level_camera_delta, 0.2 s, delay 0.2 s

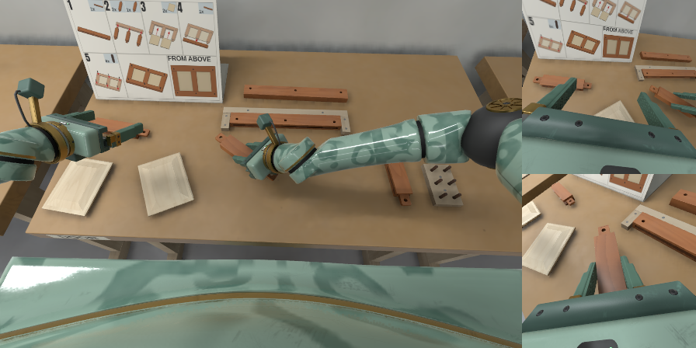R -44 544 349, -60 64 49, 64 0 77, 41. L -320 418 347, 23 58 78, 96 0 -29, 110. Base. Camera 1470, 0 88 47, 100 0 0

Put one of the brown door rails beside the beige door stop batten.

R487506506500537500490 L500500500 B500500500
